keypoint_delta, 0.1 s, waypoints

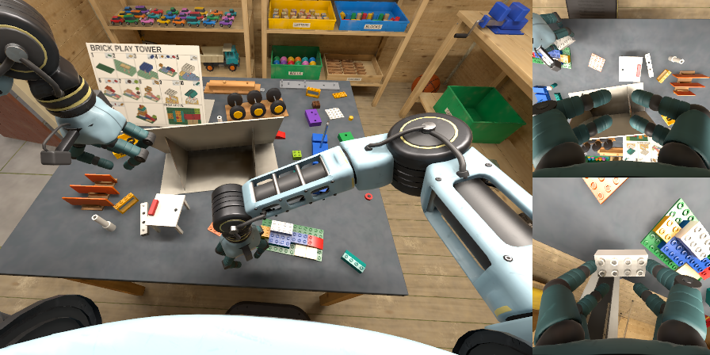R -53 570 153, 3 100 -7, 89 0 45, 59, tips 18 -38 131, 19 38 131, -19 25 130, -19 -25 130. L -263 334 258, 3 100 1, -100 3 5, 21, tips 19 19 109, 19 -19 109, -19 -19 109, -19 19 109. Base. Head 4 56. Camera 1466, 0 83 56, 100 0 0

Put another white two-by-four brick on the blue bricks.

R582511534496500543481500452t500503500i500494499m500507500r500492501 L501500500495500501504500500t500500500i500500500m500500500r500500500 B500500500
